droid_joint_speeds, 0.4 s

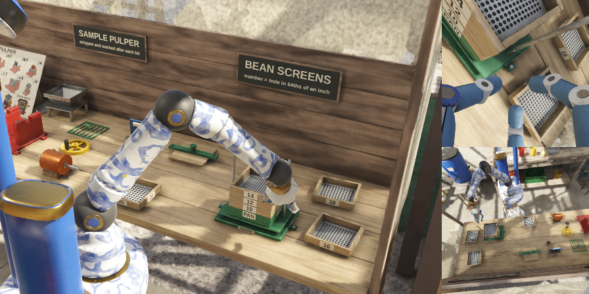R joints 66 31 0 101 58 43 -37, 415 -439 967, 65 -4 -76, 23 -94 24, 33, tips 0 -25 147, 21 13 146, -21 13 146. Torso joints 519. Base. Camera -932 -564 1859, 86 21 -47, 25 -97 3

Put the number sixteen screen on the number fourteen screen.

[-0.12, 0.33, -0.07, -0.17, 0.24, -0.43, 0.43, 0.76, 0.000, 0.000, 0.000, 0.000, 0.000, 0.000, 0.000, 0.000, 0.000, 0.000, 0.000, 0.000, 0.000]
